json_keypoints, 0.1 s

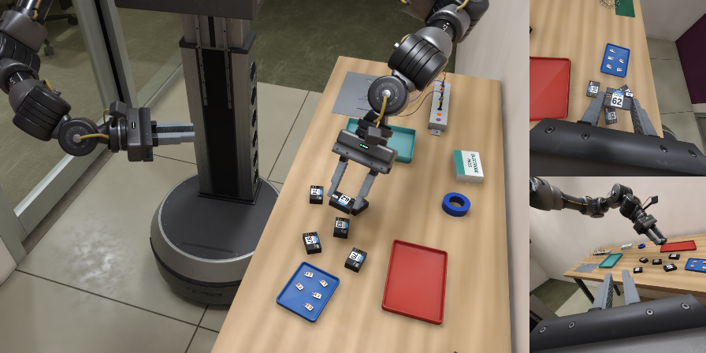R 448 111 193, -43 89 -14, 90 42 -9, 17. L 497 443 125, 55 -25 -79, -35 -93 5, 44. Camera 1172 436 803, -71 -16 -69, -22 98 -1
{"right": {"points": [498.7, 3.5, 209.1, 430.8, 103.0, 194.3, 464.3, 118.4, 190.8]}, "left": {"points": [430.1, 472.9, 220.1, 485.3, 412.4, 126.6, 507.9, 472.7, 123.1]}}

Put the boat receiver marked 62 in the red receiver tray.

{"right": {"points": [499.0, 3.5, 208.7, 431.0, 103.0, 194.3, 464.4, 118.5, 190.7]}, "left": {"points": [445.8, 501.0, 216.5, 512.2, 457.2, 122.5, 522.7, 510.8, 120.8]}}
